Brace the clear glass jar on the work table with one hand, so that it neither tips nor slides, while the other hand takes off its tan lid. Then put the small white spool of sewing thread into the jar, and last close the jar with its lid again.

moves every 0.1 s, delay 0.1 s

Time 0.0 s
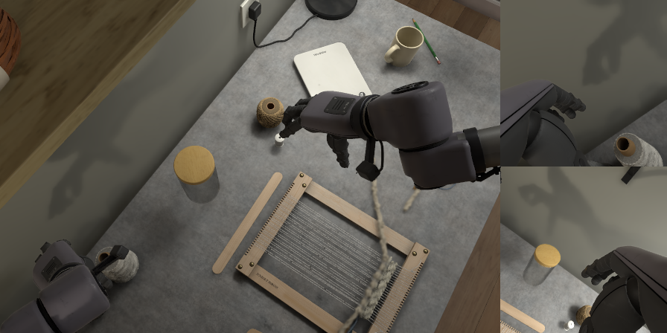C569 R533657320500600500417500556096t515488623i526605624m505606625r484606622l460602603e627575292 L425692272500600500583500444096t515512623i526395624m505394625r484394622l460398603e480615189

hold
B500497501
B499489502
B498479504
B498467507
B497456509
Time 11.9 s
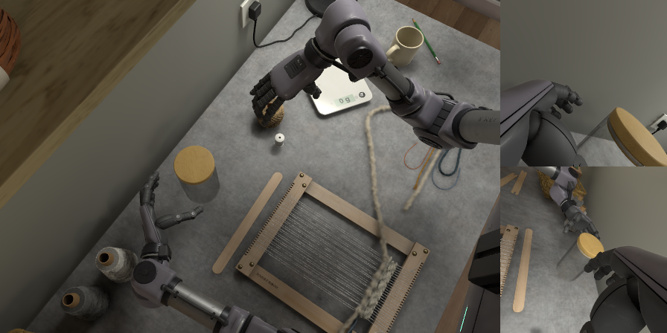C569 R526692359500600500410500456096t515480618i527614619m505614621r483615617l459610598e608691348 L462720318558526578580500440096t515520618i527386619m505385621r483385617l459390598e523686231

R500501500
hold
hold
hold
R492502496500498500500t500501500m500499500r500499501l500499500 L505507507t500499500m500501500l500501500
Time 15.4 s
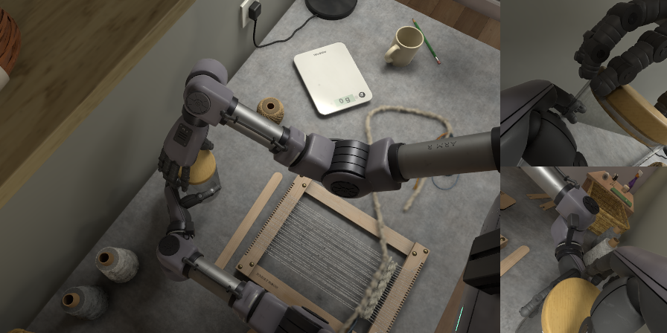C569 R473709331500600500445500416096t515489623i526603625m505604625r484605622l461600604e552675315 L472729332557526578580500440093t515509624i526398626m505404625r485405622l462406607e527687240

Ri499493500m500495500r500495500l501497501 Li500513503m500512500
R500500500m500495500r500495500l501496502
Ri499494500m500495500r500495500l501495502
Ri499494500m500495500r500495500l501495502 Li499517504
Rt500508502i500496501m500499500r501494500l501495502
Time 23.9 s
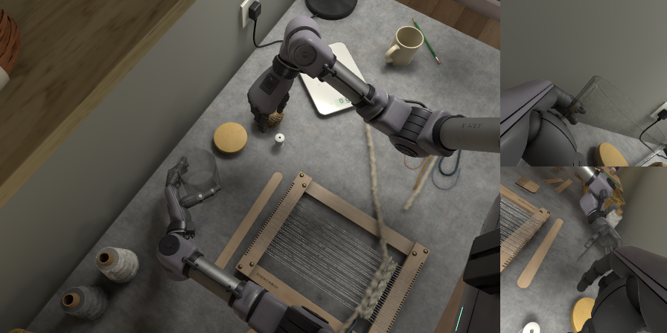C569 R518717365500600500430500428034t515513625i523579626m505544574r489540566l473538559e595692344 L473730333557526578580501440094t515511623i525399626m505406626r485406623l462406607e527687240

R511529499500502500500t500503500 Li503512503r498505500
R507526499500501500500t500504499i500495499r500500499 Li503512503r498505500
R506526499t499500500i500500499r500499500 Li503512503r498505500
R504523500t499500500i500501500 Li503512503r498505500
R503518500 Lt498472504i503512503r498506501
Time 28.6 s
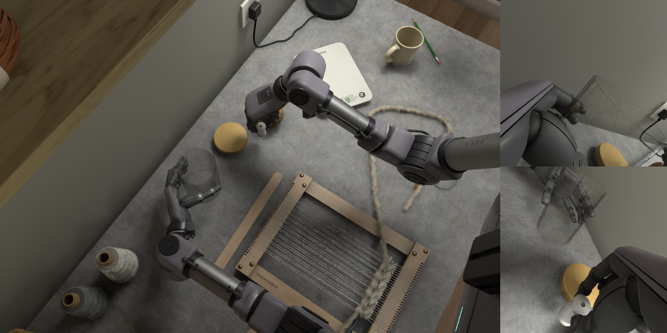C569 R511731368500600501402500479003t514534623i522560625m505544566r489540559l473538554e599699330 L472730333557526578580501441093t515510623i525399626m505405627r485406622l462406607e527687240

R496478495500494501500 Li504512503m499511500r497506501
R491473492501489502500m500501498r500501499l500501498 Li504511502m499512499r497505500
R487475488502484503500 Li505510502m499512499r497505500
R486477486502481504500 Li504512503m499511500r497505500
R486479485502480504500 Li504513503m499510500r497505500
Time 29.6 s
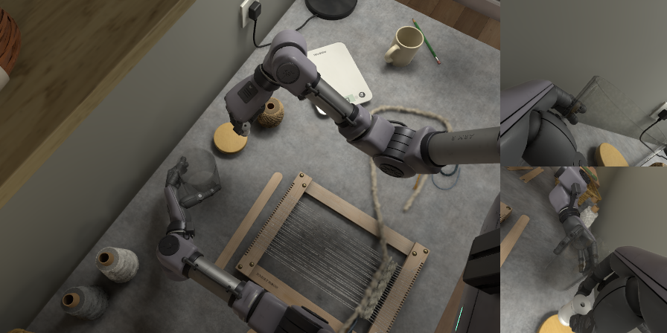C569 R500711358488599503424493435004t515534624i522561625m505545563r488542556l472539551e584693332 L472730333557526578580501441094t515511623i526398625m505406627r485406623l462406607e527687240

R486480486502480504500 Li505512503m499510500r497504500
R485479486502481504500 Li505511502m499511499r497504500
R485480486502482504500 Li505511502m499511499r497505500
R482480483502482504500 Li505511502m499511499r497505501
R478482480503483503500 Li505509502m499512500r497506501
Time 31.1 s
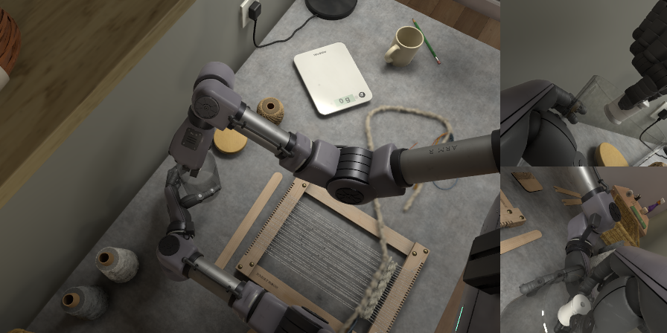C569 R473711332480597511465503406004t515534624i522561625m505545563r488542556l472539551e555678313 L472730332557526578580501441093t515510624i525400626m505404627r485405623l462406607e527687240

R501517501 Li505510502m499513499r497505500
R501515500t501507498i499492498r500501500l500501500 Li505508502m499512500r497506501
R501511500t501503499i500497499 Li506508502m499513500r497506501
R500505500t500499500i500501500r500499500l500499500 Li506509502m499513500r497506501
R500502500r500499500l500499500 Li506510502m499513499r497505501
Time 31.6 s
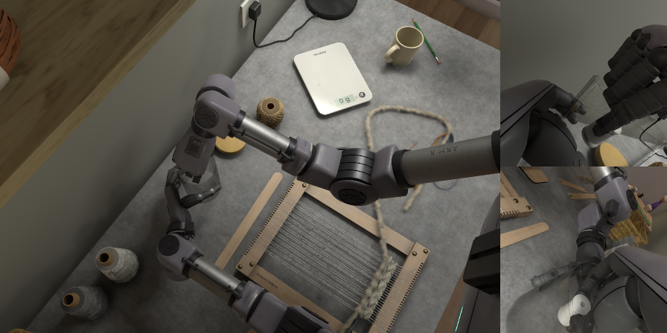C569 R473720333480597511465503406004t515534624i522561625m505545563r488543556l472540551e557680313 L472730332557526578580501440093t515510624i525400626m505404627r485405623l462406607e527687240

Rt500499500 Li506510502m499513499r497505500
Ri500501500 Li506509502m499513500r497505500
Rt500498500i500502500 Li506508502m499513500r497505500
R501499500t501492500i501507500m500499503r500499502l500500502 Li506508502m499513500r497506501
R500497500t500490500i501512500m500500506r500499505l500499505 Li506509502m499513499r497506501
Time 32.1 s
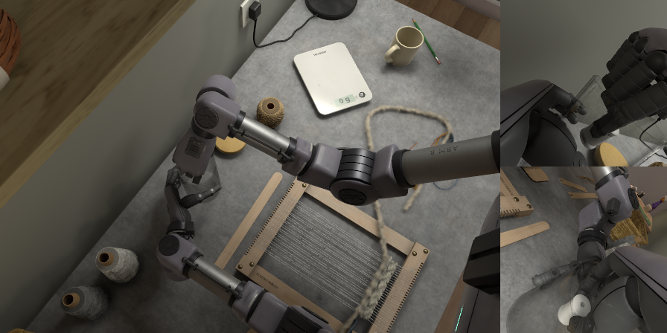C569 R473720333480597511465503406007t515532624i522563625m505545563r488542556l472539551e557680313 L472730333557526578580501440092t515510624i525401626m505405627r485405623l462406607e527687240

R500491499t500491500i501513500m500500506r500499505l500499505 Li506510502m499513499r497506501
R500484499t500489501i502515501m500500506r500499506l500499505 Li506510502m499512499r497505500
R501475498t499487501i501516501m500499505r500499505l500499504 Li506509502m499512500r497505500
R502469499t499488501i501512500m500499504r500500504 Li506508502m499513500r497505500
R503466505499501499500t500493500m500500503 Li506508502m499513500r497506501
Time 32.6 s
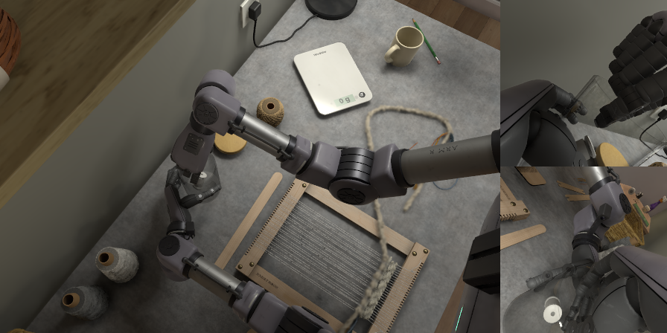C569 R473714333480597511465503406021t515523624i523575625m505544571r489540563l473538558e556679313 L472730332557526578580501441092t515510624i525401626m505405627r485405623l462406607e528687240

R506465513498501497500t500501500i500499500r500500501 Li506509502m499513499r497506501
R512477525497502495500t500504500i499492501 Li506510502m499513499r497506501
R517490534496503494500i499491501 Li506510502m499513499r497505501
R518499533495503494500 Li506509502m499513500r497505501
R513500526496502496500t500501500 Li506508502m499513500r496505500
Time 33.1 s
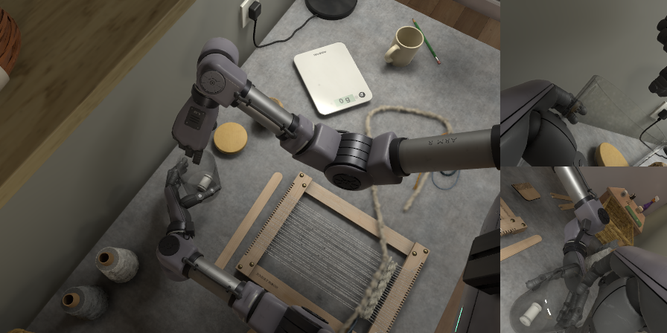C569 R477701341486599508462502407024t515520624i523574626m505544574r489540566l473537559e555677322 L472730332557526578580501441092t515510624i525401626m505405627r485405623l462406607e527687240

R507500513498501498500 Li506508502m499513500r496505500
Li506509502m499513500r496505500
Li506510502m499513499r497506501
Li506510502m499513499r497506501
Li506509502m499513500r497506501
Rt500495501i501508500m500501504r500500501 Li506508502m499513500r496505500
Rt499477501i502525498m500511522r500502513l500500505 Li506508502m499513500r496505500
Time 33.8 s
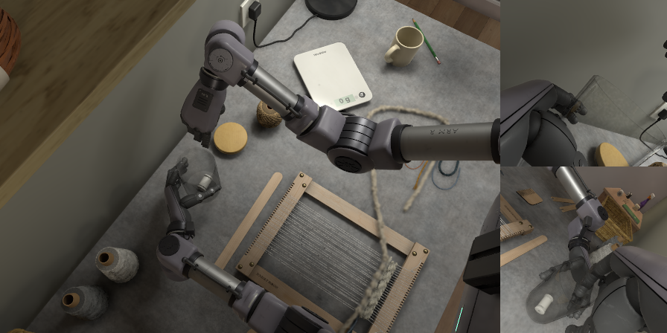C569 R481701348489599504461500408022t515521624i523572626m505544574r489540566l473537559e556676328 L472730332557526578580501441092t515510624i525401626m505405627r485405623l462406607e527687240

Rt500460495i504543490m500544539r499523540l499506528 Li506509502m499513499r496505500
Rt501452485i505547482m500578529r495567544l492540545 Li506510502m499513499r497506501
Rt501464483m500577508r493583524l483582522 Li507510502m499513499r497506501
Rt501479486i502517489m500549492r494566500l483579497 Li507509502m499513500r497506501
Ri501509493m500520492 Li507508502m499513500r496505501
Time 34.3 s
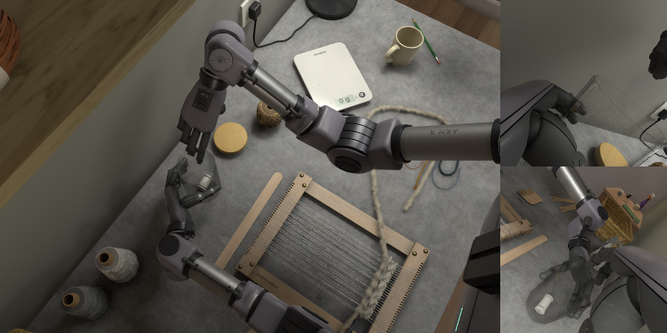C569 R481701348489599504461500408096t515473616i528623611m505614614r485597615l466575606e556676328 L472730332557526578580501441092t515510624i525401626m505405627r485405623l462406607e527687240

Rt500496496m500506497r499514492 Li507508502m499513500r496505501
Rt500498498r499508495l499505493 Li507509502m499513500r496505500
R502502503t500503501i499496504m500496503r500499502l501496504 Li507510502m499513499r496505500
R506504510t500507505i499492508m500492507r501492508l502492508 Li507510502m499513499r496505500
R512506518t499509508i499489510m500490509r501488510l502492509 Li507509502m499513500r497506501
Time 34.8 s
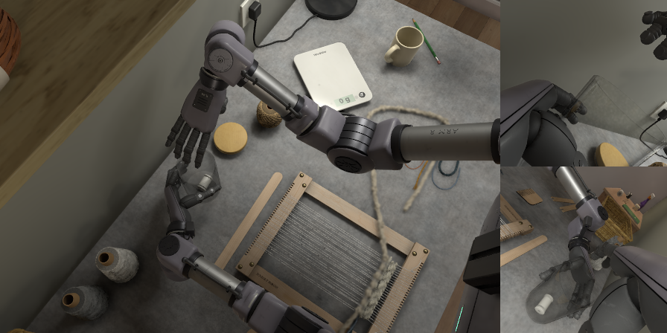C569 R481701348489599504461500408096t515463607i529631605m505633606r481632603l456623585e556676329 L472730332557526578580501441092t515510624i525401626m505404627r485405623l462406607e527687240

R516508526t500511508i499488509m500489509r501488509l502493507 Lt497474504i507508502m499513500r497506501
R518513530500501499500t500511507i499488508m500489508r501489508l502493507 Li507508502m499513500r497506501
R518519530499503498500t500510506i499493505m500489508r501495503l501496504 Li507509502m499513499r496505501
R515527524498504497500i499495503m500495503r500495503l501496504 Li507510502m499513499r496505500
R509535515498506496500t500503502m500498502r500497502l501496503 Li507510502m499513499r496505500
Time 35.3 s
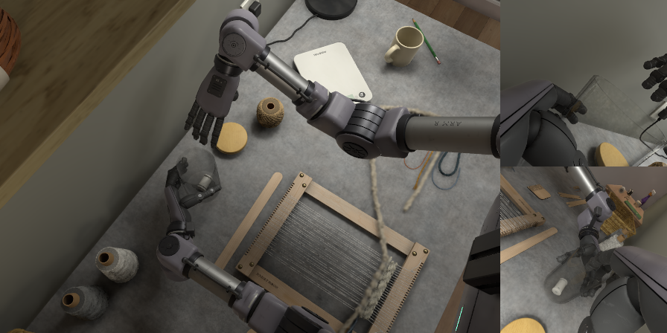C569 R489707361491599504459500409096t515478618i527615619m505616620r483615617l458611597e563678338 L472730332557526578580501441093t515510624i525400626m505404627r485405623l462406607e527687240

R504540507498508495500t500494497i500497501m500499499 Li507510502m499513499r496505500
R502542504498509495500t500490495i500500501m500499500r500500501 Lt497474504i507509502m499514500r496506501
R501540503498508496500t500495497i500499501m500498501r500499500 Li507509502m499514500r497506501
R501538502499505497500t500502500i500499501 Li507509502m499514500r497506501
R500532501500503499500 Li507509502m499514499r496506501
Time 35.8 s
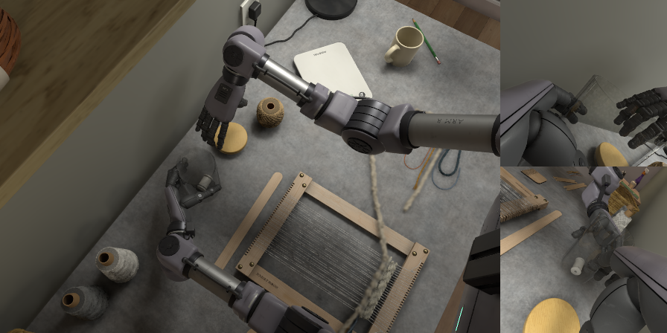C569 R491727366499600500447500415096t515474617i527613621m505613621r483612619l459607600e565679340 L473730332557526578580501440093t515510624i525401626m505404627r485405623l462406607e527687240

R500523500500501500500t500505502 Li507509502m499514499r496506501
R500515500t500504502 Li507509502m499514499r496506501
R500507500t500503501i500498501m500499501 Li507509502m499514499r496505500
Rt500502501i500499500 Li507509502m499514500r496505500
Li507509502m499514500r496505500
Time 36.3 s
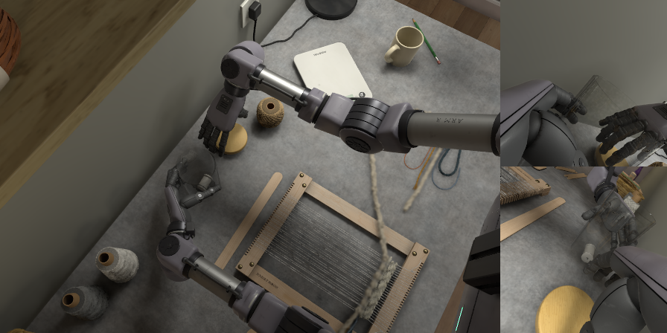C569 R491738366500600500445500416096t515481619i527611622m505612622r483611619l459607600e564678340 L472730332557526578580501440093t515510624i525401626m505404627r485405623l462406607e527687240

Li507509502m499514500r496506501
R500503500i500501500 Li507509502m498514499r496506501
R500510500 Li507509502m498514499r496506501
R500516500t500503502i500498501m500496502r500498501l501494504 Li507509502m498514499r496506501
R500517500t500505503i499494503m500494502r500497502l502493504 Li507509502m498514499r496506501
R500512500r500497502 Li507509502m498514499r496505501
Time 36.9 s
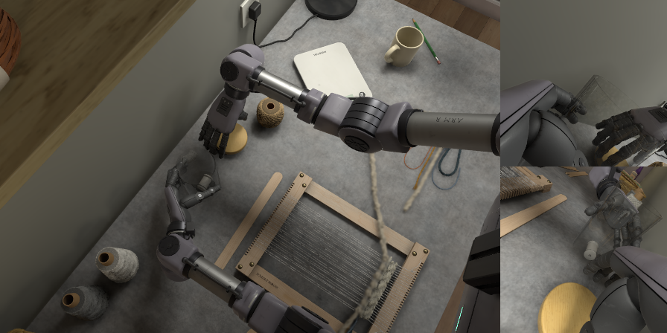C569 R491741366500600500445500416096t516483620i526610622m505611623r483611619l459606601e563677340 L473730332557526578580501440093t515510624i525401626m505404627r485405623l462406607e527687240

R500506500t499506502i499495502m500495501r500497502 Li507509502m498514500r496505500
Rt499506502i500496502m500496501r500496501 Li507509502m498514500r496505500
Rm500494500r500496501l500501500 Li507509502m498514500r496505500
Rt500502501i500496501m500495500r500496501 Li507509502m498514499r496506501
Rt500503501i499494501m500496500r501494500 Li507509502m498514499r496506501
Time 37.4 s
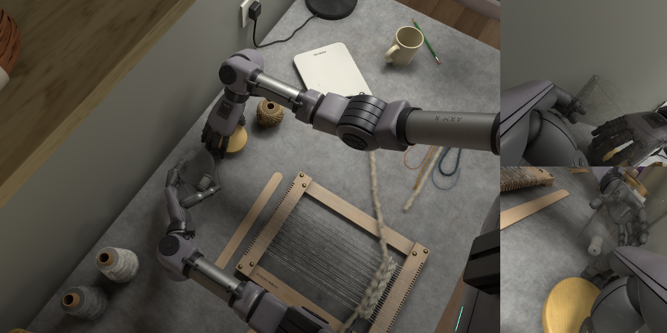C569 R491745366500600500445500416096t515490624i526603625m505603626r484606621l461600604e562676340 L473730332557526578580501440093t515510624i525401626m505404627r485405623l462406607e528687240

Rt500505500i500495500m500495500l500498501 Li507509502m498514499r496506501
Ri500496499m500495500r500495500l501497502 Li507509502m498514499r496506501
Rt500503501i500500501m500499500r500495500l501496502 Li507509502m498514499r496506501
Rt500516503i500494502m500496500r500495500l501494503 Li507509502m498514500r496505500
Rt501530503i499487502m500493500 Li507509502m498514500r496505500
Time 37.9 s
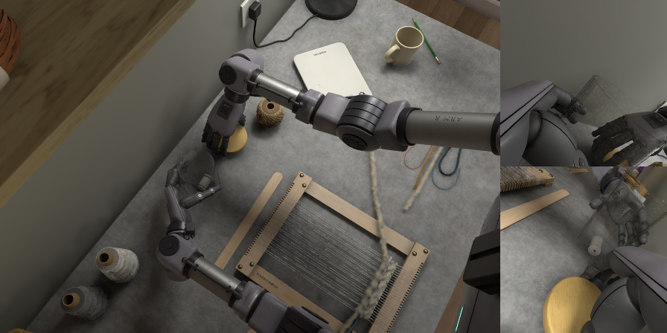C569 R491745366500600500445500416089t515493624i525597626m505598625r485597622l461597606e562676340 L473730332557526578580501440093t515510624i525401626m505404627r485405623l462406607e527687240

Rt501535502i499483501m500490500 Li507509502m498514500r496505500
Ri499482501m500488500r500499500 Li507509502m498514499r496506501
R500495500t502532501m500487500l500499500 Li507509502m498514499r496506501
R500483500m500486500r500498500 Li507510502m498514499r496506501
R500469500 Li507510502m498514499r496506501
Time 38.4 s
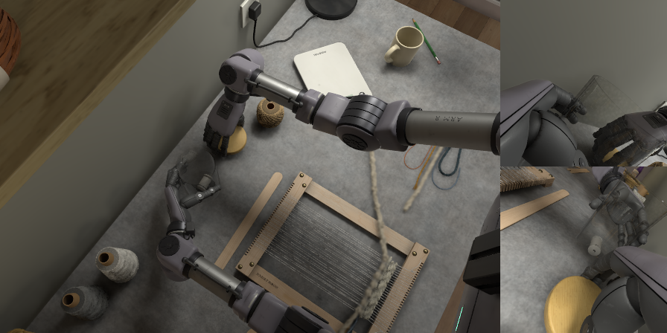C569 R491744366500600500445500416086t514497625i525597626m505599625r485594621l462593608e562676340 L473730332557526578580501440093t515510624i525401626m505404627r485405623l462406607e527687240

R500458498t503531501r500494501 Li507509502m498514500r496506501
R499450496501500500500 Li507509502m498514500r496506501
R498448494 Li507509502m498514500r496505500
R497446493501500500500 Li507509502m498514499r496505500
R496445494i499482502r500497500 Li507510502m498514499r496505500
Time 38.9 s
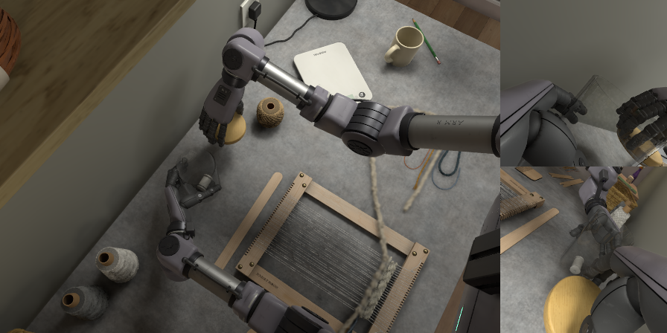C569 R491723364500600501445501416086t515497625i525597626m505599625r485593622l462592608e565679339 L473730332557526578580501440093t515510624i525401626m505404627r485404623l462406607e527687240

R494448490501500500500 Li507510502m498514499r496506501
R491457483 Li507510502m498514499r496507501
R486468472500500500500 Lt498474504i507509502m498514500r496506501
R482485463 Li507509502m498514500r496506501
R478496455 Li507509502m498514500r496506501
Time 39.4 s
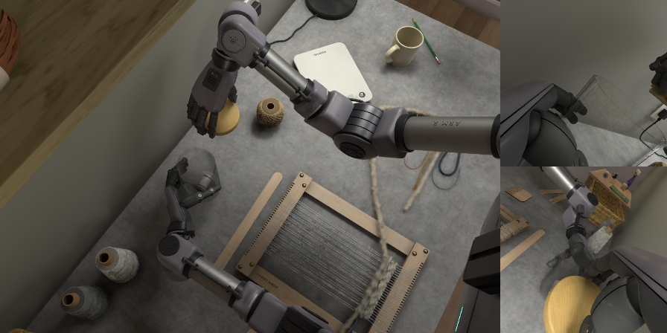C569 R487699357499600503445502416086t515497625i525597626m505599625r485593622l462592607e559676335 L472730333557526578580501440093t515510624i525401626m505404627r485405623l462406607e527687240

R477501454500500500500 Li507509502m498514499r496506501
R478503457 Li507510502m498514499r496505500
R481506462 Li507510502m498514499r496505500
R486510472 Li507510502m498514499r496505500
R493514486 Li507509502m498514499r496506501
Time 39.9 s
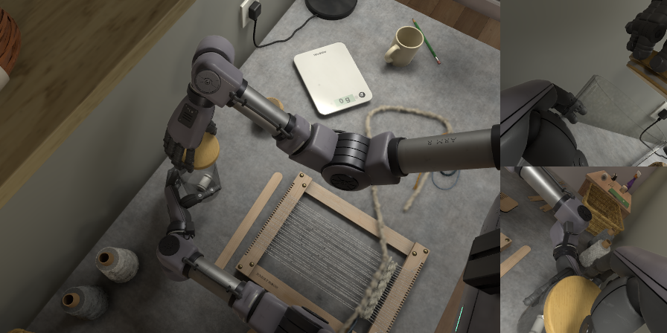C569 R476699335499600503445502416086t515497625i525597626m505599625r485593622l462592607e552674317 L472730332557526578580501441092t515510624i525401626m505404627r485404623l462406607e527687240

R498515495 Li507509502m498514500r496507501
R500509499 Li507509502m498514500r496506501
Li507509502m498514499r496506501
Li507510502m498514499r496506501
Li507510502m498514499r496506501
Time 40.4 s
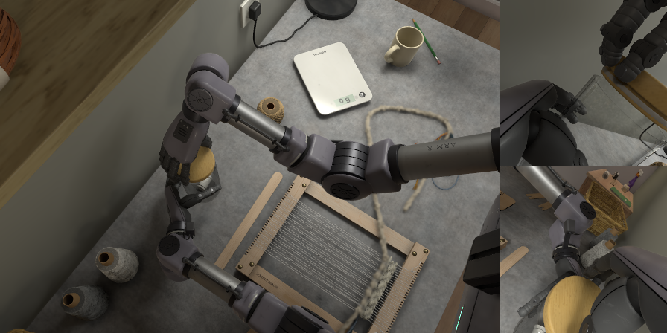C569 R474704331499600503445502416086t515497625i525597626m505599625r485593622l462592607e552675314 L472730332557526578580501441092t515510624i525401626m505404626r485404623l462406607e527687240

R501501501 Li507510502m498514499r496505500
R501504501 Li507509502m498514500r496505500
R501505501 Li507509502m498514500r496505500
R500505501t501531501i499481501 Li507509502m498514500r496506501
R500505501 Li507510502m498514499r496507501
R500506500 Li507510502m498514499r496507501
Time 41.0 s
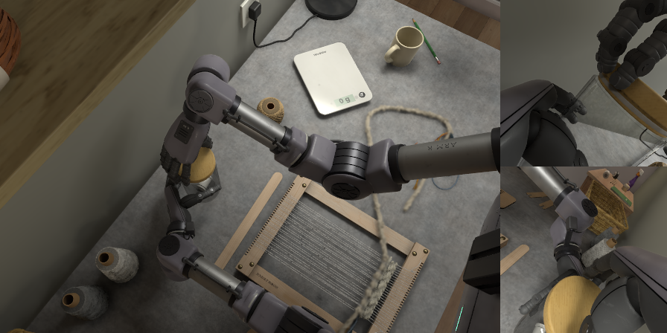C569 R474706332499600503445502416086t515497625i525597626m505599625r485593622l462592607e552675315 L472730332557526578580501440093t515510624i525401626m505404627r485404623l462406607e527687240

R501506500 Li507510502m498514499r496506501
R500505500 Li507509502m498514500r496506501
R500505500 Li507509502m498514500r496506501
R501504500 Li507509502m498514500r496505500
R502504500 Li507510502m498514499r496505500
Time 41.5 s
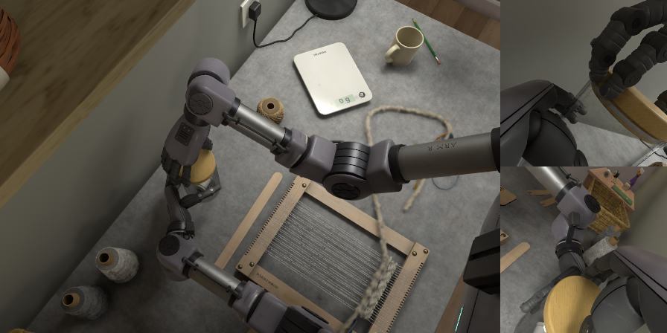C569 R474708332499600503445502416086t515497625i525597626m505599625r485593622l462592607e553676315 L472730332557526578580501441093t515510624i525401626m505404627r485404623l462406607e527687240

R502505500 Li507510502m498514499r496505500
R502506499 Li507510502m498514499r496506501
Li507509502m498514499r496507501
Li507509502m498514500r496506501
Li507509502m498514500r496506501
Li507509502m498514500r496506501
R503507500 Li507510502m498514499r496506501
R504510499 Li507510502m498514499r496505500
R505513499 Li507510502m498514499r496505500
R506516499 Li507509502m498514500r496505500
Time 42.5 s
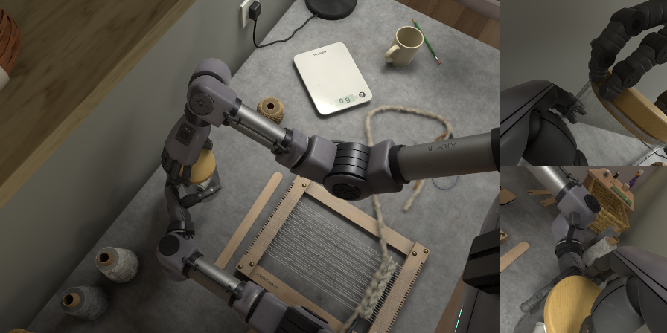C569 R474709332498600503445501416086t514497625i525597626m505599625r485593622l462592607e553676314 L472730333557526578580501441092t515510624i525401626m505404627r485405623l462406607e528687240

R507518499t502534501i499484502m500489501 Li507509502m498514500r496506501
R508520498 Li507509502m498514500r496506501
R508521498 Li507509502m498514499r496506501
Li507509502m498514499r496505500
R507519498 Li507509502m498513500r496505500
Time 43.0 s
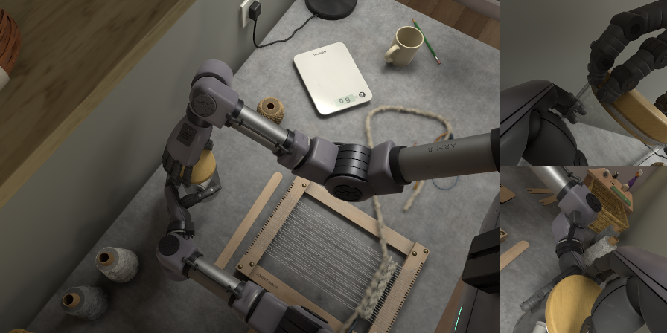C569 R474709332497600503445501417086t514497625i525597626m505599625r485593622l462592607e554678314 L472730333557526578580501441093t515510624i525401626m505404627r485405623l462406607e528687240

R506515498 Li507509502m498513500r496505500
R504511499 Li507509502m498513500r496506501
R503507499 Li507510502m498514499r496506501
R502504499 Li507510502m498514499r496506501
R501501499 Li507510502m498514499r496506501
R500500499 Li507509502m498514499r496506501
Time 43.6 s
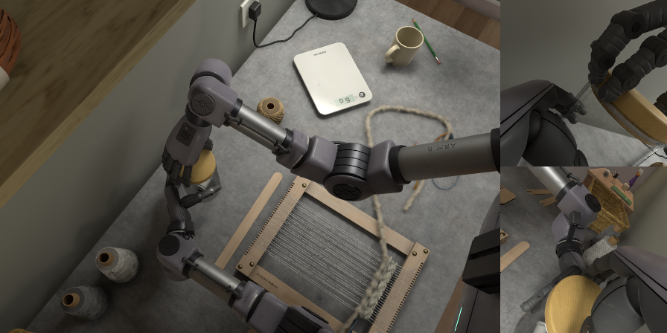C569 R474709332498600503445501417086t514498625i525598626m505599625r485593622l462592607e553677314 L472730333557526578580501441092t515510624i525401626m505404627r485405623l462406607e528687240

Li507509502m498514499r496505501
Li507509502m498514499r496505500
Li507510502m498514499r496505500
Li507510502m498514499r496505500
Li507510502m498514499r496506501
R500499500 Li507510502m498514500r496506501
Li507509502m498514500r496506501
Li507509502m498514500r496506501
Li507510502m498514499r496506501
Li507510502m498514499r496506501
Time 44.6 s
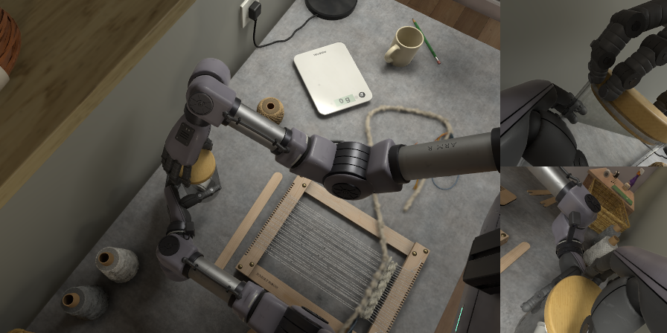C569 R474708332499600503445502416086t514498625i525598626m505600625r485593622l462592607e553676315 L472730332557526578580501441092t515510624i525401626m505404626r485404623l462406607e527687240

Li507510502m498514499r496505500
R500500499t500518502i499490502m500493501r500497500 Lt498486503i504505501m499508500r498503500
R501501499t500502500i500499500m500499500r500499500 L501502500t500499500i501500500m500501500r500501500
R501502499t500499500i500501500m500501500r500501500l500501500 Lt500501500i500499500m500499500r500499500l500499500
hold
R501502500t500501500i500501500m500501500r500502500 L501501499t500500499i500499500m500499500r500499500l500499500
Rt500501500i500501500m500501500r500502500l500501500 Lt499500499m500499500r500498500l500499499
R501498500t500498499i500504499m500504500r500505500l499504498 Lt499503497i500497499m500495500r500495501l499496498
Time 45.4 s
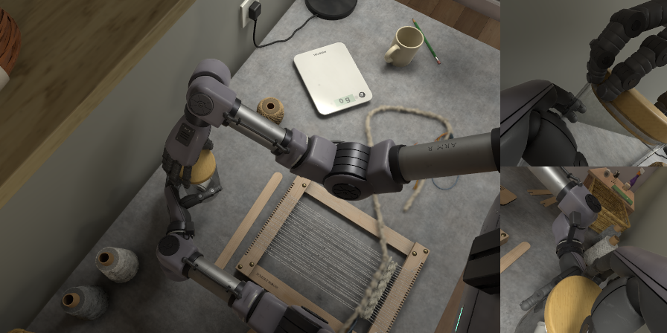C569 R474709332499600503445502416091t514495625i525600626m505601625r485595622l462593607e553676315 L472730332557526578580501440096t516512623i526398625m505402626r485403623l462405607e527687240

R501491500t501490497i501509497m500508499r499507500l499506497 Lt500509496i501489495m500487497r499487496l499494497
R500483500t501486494i501511495m500511496r498516496l498510495 L498500496t500513495i502485492m500483493r499485494
R500477500t501486494i501510495m500510495r499514496l498510495 L493499490t500512496i502486492m500488494r498485492l498489493
R506474503498500501500r499512495l497512492 L487494483t500508497i501493495m500491494r499491495l497487491
R518474508494500504500t500497498 L483487477t500503498i500498498r499494496
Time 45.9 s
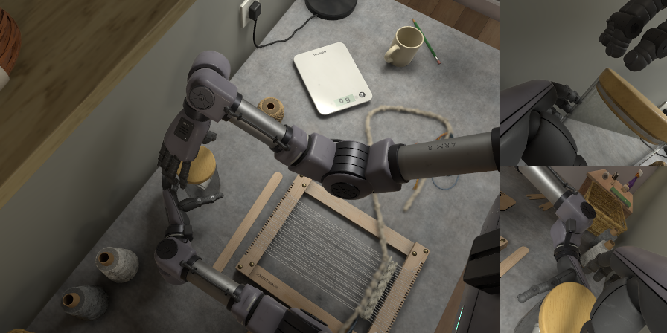C569 R474701332499600503445502416096t515481619i527612621m505613621r483611618l460603603e552675315 L471730330557526578580500440096t515525618i527382617m505385620r483385616l460398603e527687239

R530479515490500506500 L481479474t500501499
R538485518488500507500l499504497 L480472472t500498500
R537490517489500507500 L480471472l499497498
R529494513491499505500l500502499 L483476477
R518496508493499503500l500502498 L489485486l499497497
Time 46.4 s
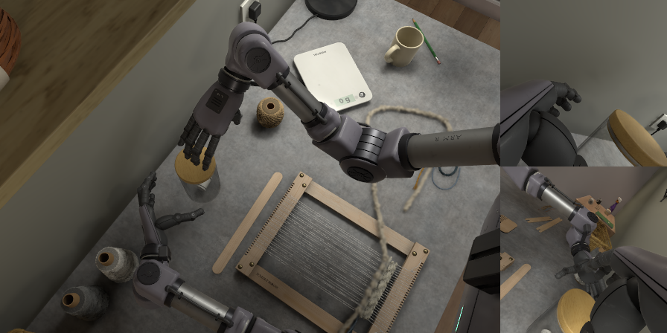C569 R489692338487598487446482418096t515479618i527614620m505615620r483615616l459608599e564684326 L461718316557526578580500441096t515524617i527382616m505381618r483381614l459390598e525689230

R508498504l499502498 L495492494l499497497
hold
hold
R500501500
hold
hold
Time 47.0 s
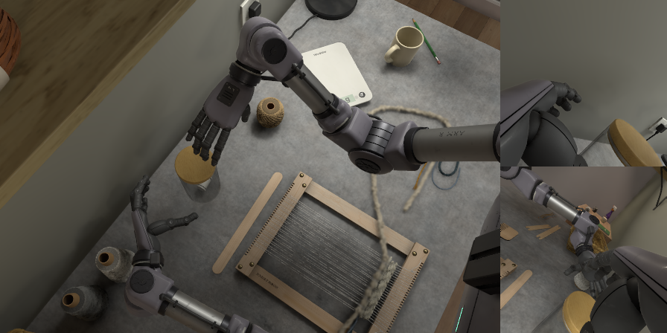C569 R493692340486597482447478418096t515479618i527614620m505615620r483615616l459610597e570686332 L459715314557526578580500440096t515524617i527382616m505381618r483381614l458390597e524690228

R500500501
hold
hold
hold
hold
hold
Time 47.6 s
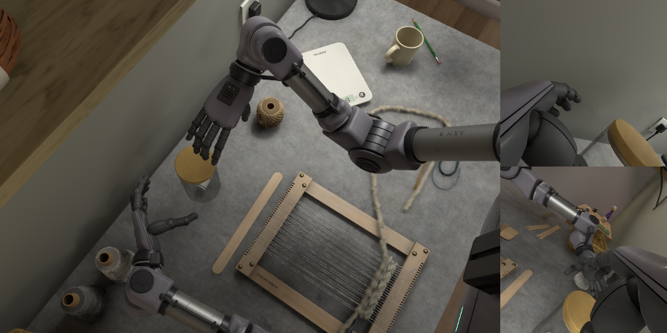C569 R493692340486597482447478418096t515479618i527614620m505615620r483615616l459610597e570686332 L459715314557526578580500440096t515523617i527382616m505381618r483381614l458390597e524690228

hold
hold
hold
hold
hold
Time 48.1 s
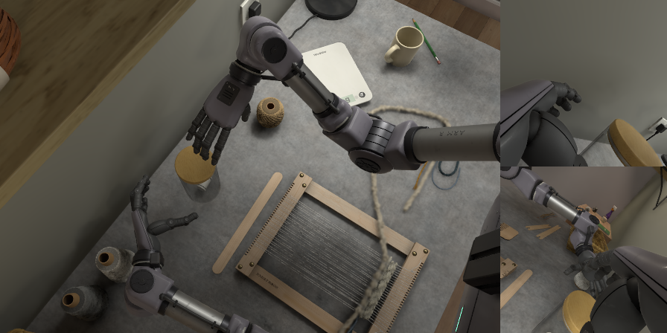C569 R493692340486597482447478418096t515479618i527614620m505615620r483615616l459610597e570686332 L459715314557526578580500440096t515523617i527382616m505381618r483381614l458390597e524690228

done
